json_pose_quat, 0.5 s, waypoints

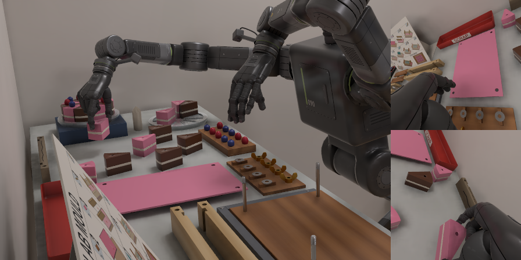R 667 -251 952, 1 0 -100, 70 71 1, 42, tips 15 8 124, 15 87 126, 6 44 63, -10 42 57, -22 40 51. L 356 99 1014, 0 0 -100, -87 -50 0, 96, tips 15 12 123, 21 -106 124, 4 -106 125, -13 -107 122, -28 -104 102. Base. Camera 841 1257 1337, -28 -92 -28, -95 31 -7
{"right": {"position": [0.667, -0.251, 0.952], "rotation": [0.003, 0.381, 0.924, 0.002], "gripper": 0.042, "thumb": [0.015, 0.008, 0.124], "index": [0.015, 0.087, 0.126], "middle": [0.006, 0.044, 0.063], "ring": [-0.010, 0.042, 0.057], "little": [-0.022, 0.040, 0.051]}, "left": {"position": [0.356, 0.099, 1.014], "rotation": [0.000, -0.867, 0.499, 0.000], "gripper": 0.096, "thumb": [0.015, 0.012, 0.123], "index": [0.021, -0.106, 0.124], "middle": [0.004, -0.106, 0.125], "ring": [-0.013, -0.107, 0.122], "little": [-0.028, -0.104, 0.102]}, "base": [0.000, 0.000, 0.000]}

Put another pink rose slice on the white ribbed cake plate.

{"right": {"position": [0.538, -0.311, 0.984], "rotation": [0.002, 0.154, 0.988, 0.027], "gripper": 0.028, "thumb": [0.016, 0.019, 0.125], "index": [0.015, 0.076, 0.126], "middle": [0.006, 0.045, 0.063], "ring": [-0.011, 0.043, 0.056], "little": [-0.021, 0.040, 0.051]}, "left": {"position": [0.355, 0.099, 1.014]}}
